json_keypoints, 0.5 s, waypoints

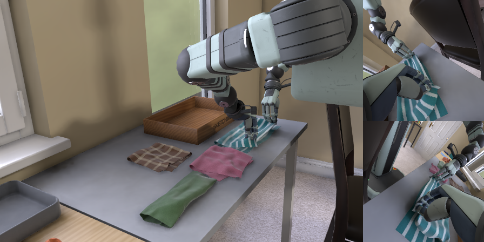R 342 -437 783, -18 5 -98, 2 100 5, 0, tips 14 36 102, 17 48 105, 3 48 105, -10 43 102. L 345 -236 781, -20 -5 -98, -1 100 -5, 0, tips 13 -37 102, 18 -47 105, 4 -45 104, -10 -42 102. Base. Camera -79 778 1223, 54 -77 -33, -82 -56 -4
{"right": {"points": [364.1, -443.6, 900.6, 342.1, -447.3, 782.2, 342.4, -427.3, 783.2], "thumb": [14.2, 36.4, 101.9], "index": [17.2, 48.3, 104.8], "middle": [3.2, 48.2, 105.0], "ring": [-10.3, 43.2, 102.1]}, "left": {"points": [369.8, -229.7, 898.2, 345.2, -226.2, 780.4, 345.4, -246.2, 781.4], "thumb": [13.4, -37.0, 102.4], "index": [18.4, -46.6, 105.2], "middle": [3.9, -44.7, 104.0], "ring": [-10.3, -41.6, 102.3]}, "base": [0.0, 0.0, 0.000]}

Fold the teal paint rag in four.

{"right": {"points": [359.5, -435.7, 898.6, 343.0, -446.2, 779.8, 343.4, -426.2, 779.7], "thumb": [14.8, 51.2, 94.9], "index": [16.7, 36.2, 99.8], "middle": [3.6, 42.8, 102.6], "ring": [-10.4, 43.1, 102.1]}, "left": {"points": [366.8, -227.4, 892.7, 347.9, -225.1, 773.8, 348.2, -245.1, 775.0], "thumb": [14.9, -52.6, 95.2], "index": [17.2, -34.4, 100.0], "middle": [4.2, -40.9, 102.2], "ring": [-10.3, -42.4, 102.3]}}
